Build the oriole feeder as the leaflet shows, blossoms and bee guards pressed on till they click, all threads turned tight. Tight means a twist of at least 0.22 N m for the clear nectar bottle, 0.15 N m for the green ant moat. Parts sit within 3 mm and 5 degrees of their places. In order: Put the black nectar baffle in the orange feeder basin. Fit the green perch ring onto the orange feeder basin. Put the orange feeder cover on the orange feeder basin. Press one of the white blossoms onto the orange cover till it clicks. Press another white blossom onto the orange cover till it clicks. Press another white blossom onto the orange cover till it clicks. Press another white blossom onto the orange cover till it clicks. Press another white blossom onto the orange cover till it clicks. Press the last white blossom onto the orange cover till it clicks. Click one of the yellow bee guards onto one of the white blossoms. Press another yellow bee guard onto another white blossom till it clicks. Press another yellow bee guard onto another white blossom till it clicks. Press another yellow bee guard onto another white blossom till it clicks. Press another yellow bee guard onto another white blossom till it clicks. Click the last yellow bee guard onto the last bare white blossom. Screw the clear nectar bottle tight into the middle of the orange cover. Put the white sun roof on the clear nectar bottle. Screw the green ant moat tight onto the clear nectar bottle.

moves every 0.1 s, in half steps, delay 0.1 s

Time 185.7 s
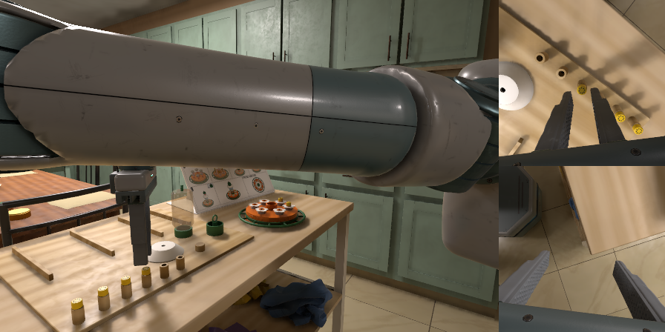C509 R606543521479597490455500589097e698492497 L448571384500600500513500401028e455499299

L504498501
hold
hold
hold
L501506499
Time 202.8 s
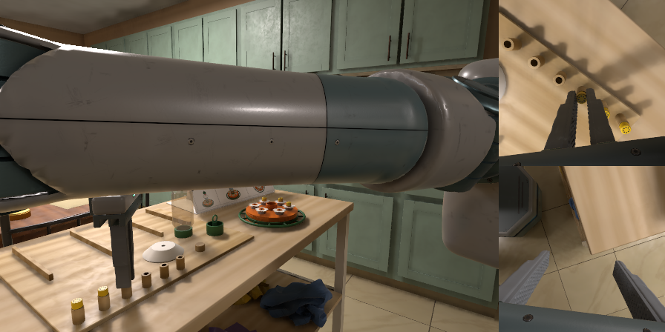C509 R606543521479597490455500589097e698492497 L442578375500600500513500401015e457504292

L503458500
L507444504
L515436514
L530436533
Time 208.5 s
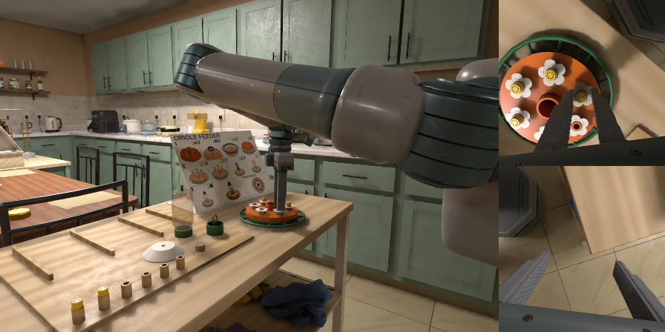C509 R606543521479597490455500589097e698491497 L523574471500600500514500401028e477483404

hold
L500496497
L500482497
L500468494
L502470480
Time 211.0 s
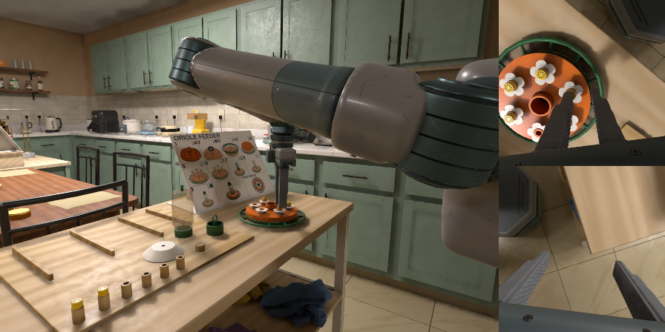C509 R606543521479597490455500589097e698491497 L524570467500600500514500401028e475481401

L490468485
L476464470e483478468
L461466453e471478449
L441474431500498500500e455484425
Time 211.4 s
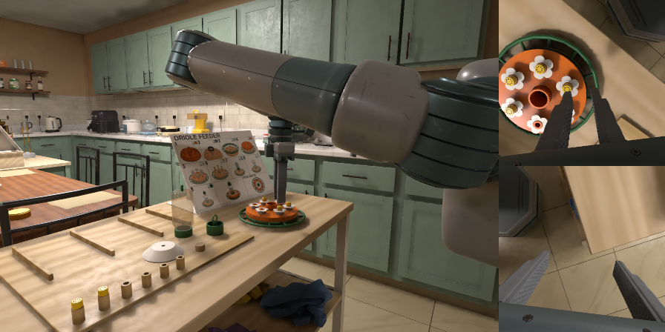C509 R606543521479597490455500589097e698491497 L521566465500600500513500401028e474478398

L426484412e443494406
L413494397500496500500e436502389
L405500388e434510377
L402504385500496500500e438516369
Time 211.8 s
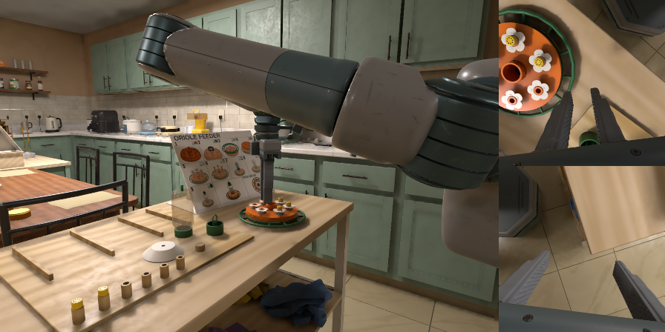C509 R606543521479597490455500589097e698491497 L510563451500600500515501401028e465476384

L399506382e445520365
L399506382499496499500e452524360
L399504382e459528356
L401506383499496501500e468532358
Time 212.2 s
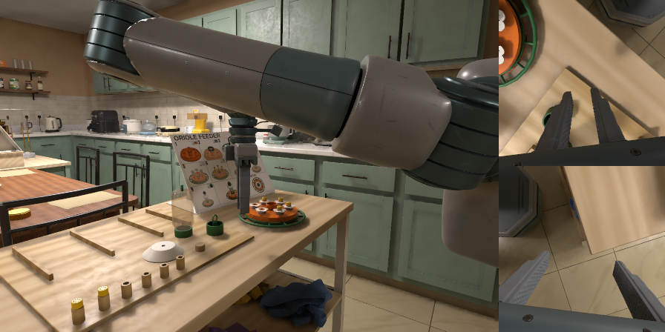C509 R606543521479597490455500589097e698491497 L493564433500600501517501401028e456478361

L401506383499496501500e476534358
L401506383499496501500e485538358
L401506383e492542356
L402506382499496501500e500544361
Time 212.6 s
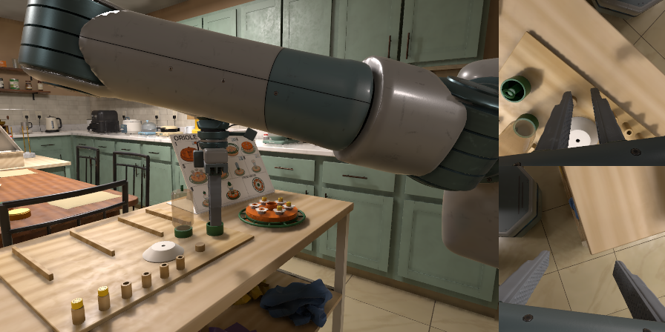C509 R606543521479597490455500589097e698491497 L477565415500600501519501402028e451484337

L402506382e508546365
L402506382499496501500
L401504383
L401506383497496500500
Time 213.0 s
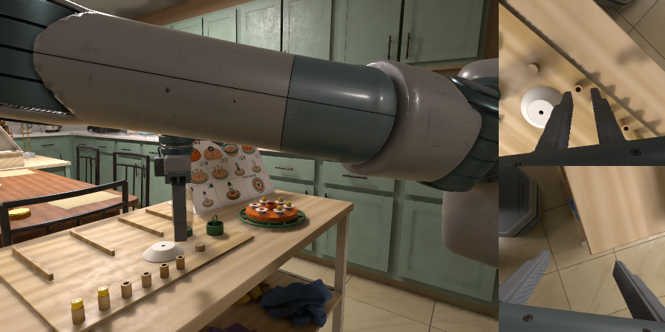C509 R606543521479597490455500589097e698491497 L461566396500600501520501402028e451491314

L402506385
L407508389499496501500
L414510399499496501500
L427514414
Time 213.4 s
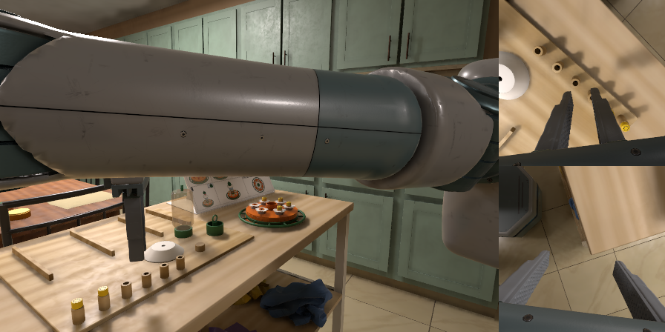C509 R606543521479597490455500589097e698491497 L445568378500600500522500402028e456501295

L444514431
L463514455499498501500
L479512472
hold
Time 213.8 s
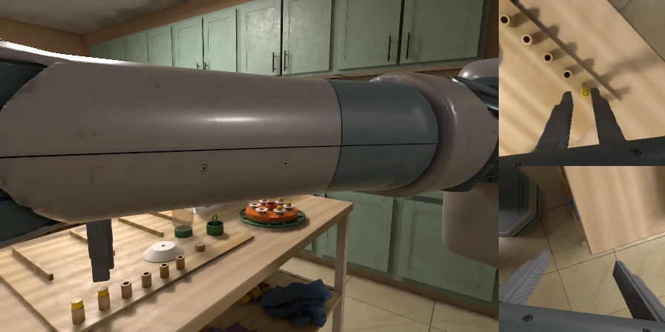C509 R606543521479597490455500589097e698491497 L436570368500600500523500403028e459506287

L497502494
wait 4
L503498500
L504498501
hold
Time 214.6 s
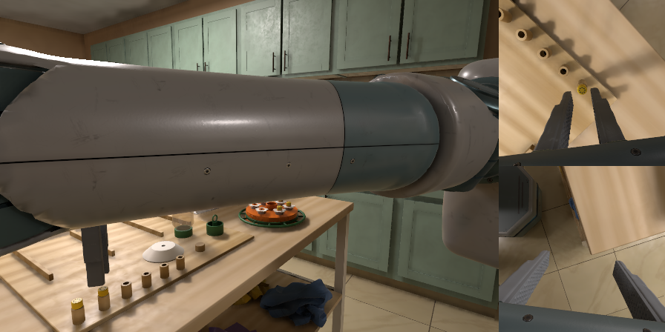C509 R606543521479597490455500589097e698491497 L435571367500600500524500403028e460507286

hold
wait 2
L504504498
L506514497
L506528497
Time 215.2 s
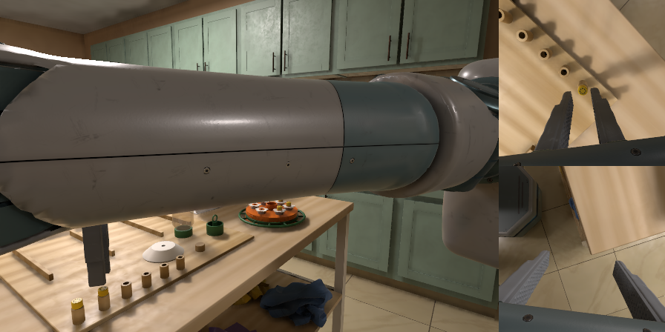C509 R606543521479597490455500589097e698491497 L435571367500600500524500403028e460507286

L506536497
L506532497
L504522498
L503512500
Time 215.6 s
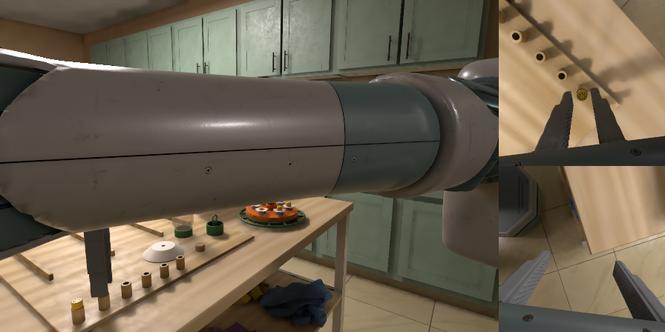C509 R606543521479597490455500589097e698491497 L436576367500600500524500403028e460508285

hold
hold
hold
L501498499500500500481
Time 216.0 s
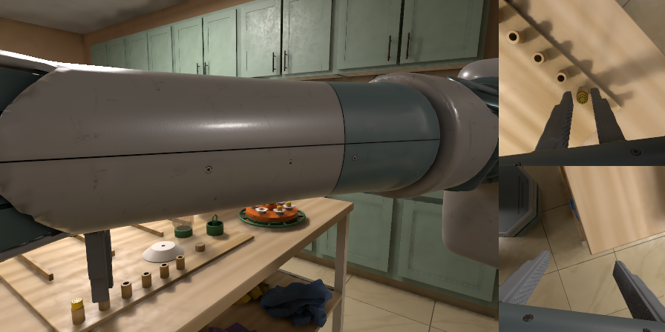C509 R606543521479597490455500589097e698491497 L436578367500600500524500403028e460508285

hold
hold
hold
hold
L501498499500500500504
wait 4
L503492500
L503484500
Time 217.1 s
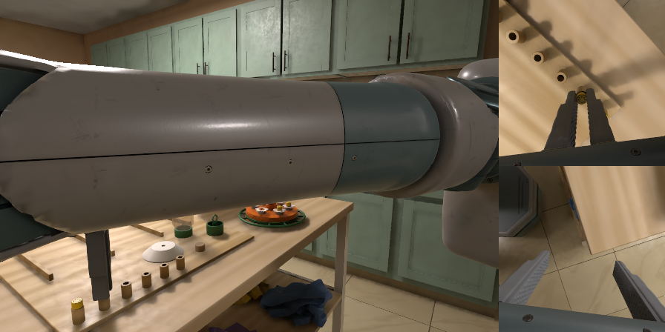C509 R606543521479597490455500589097e698491497 L436578367500600500524500403015e460508285

L503470500
L503458500
L506446505
L513438515
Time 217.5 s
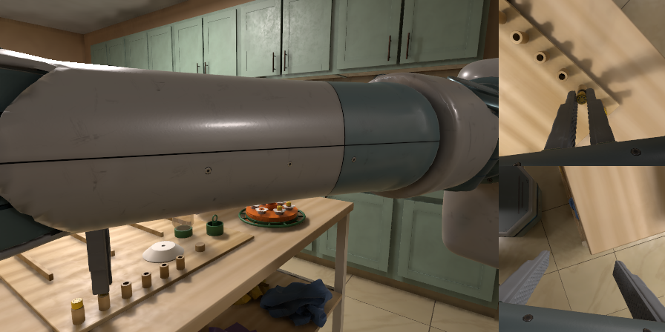C509 R606543521479597490455500589097e698491497 L436575367500600500524500403015e460507285

L523436537
L535440557e479460549
L548452583e471446569
L560460602e468440588
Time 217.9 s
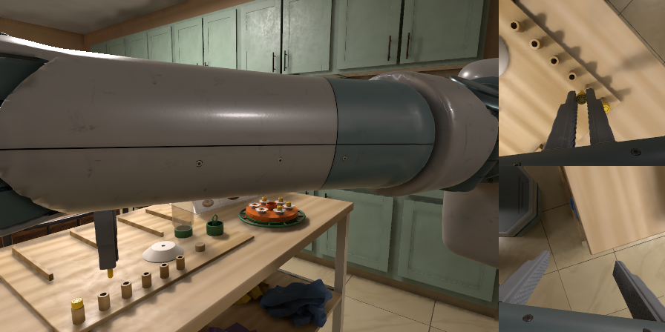C509 R606542521479597490455500589097e698491497 L439565372500600500524500403015e458504289

L569468616e468434602
L574474623e470434617
L576478627e475438627
L578482630e481440632
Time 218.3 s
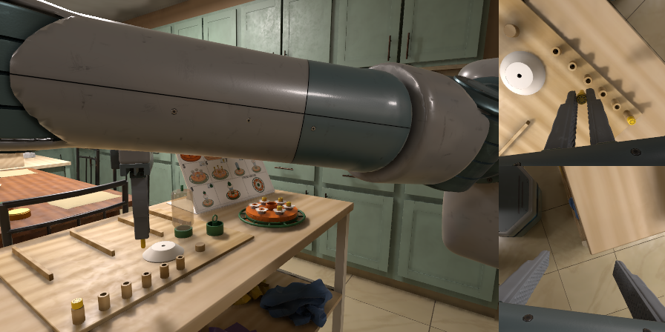C509 R606543521479597490455500589097e698491497 L448560389500600499524499403015e453494305

L577486632e487448638
L577490632e494452642
L577494632e501456643
L578496630e510460645
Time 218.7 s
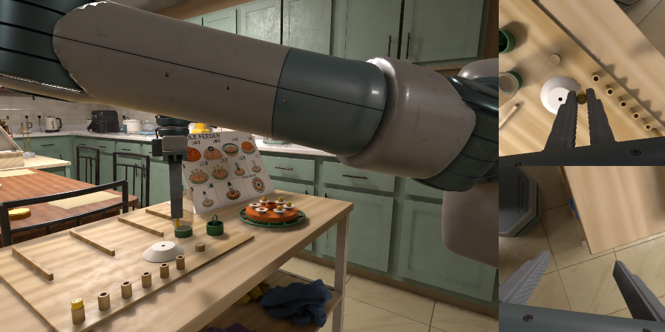C509 R606543521479597490455500589097e698491497 L461558410500600499524499403015e451485326

L577498632503500500500
L577498632
L577500632
L577502632e538484644
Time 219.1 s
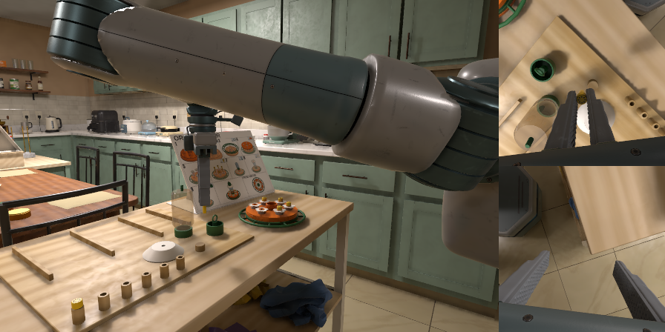C509 R606543521479597490455500589097e698491497 L473557432500600499524499403015e453479350

L578506630
L576508630
L576514630
L577516629
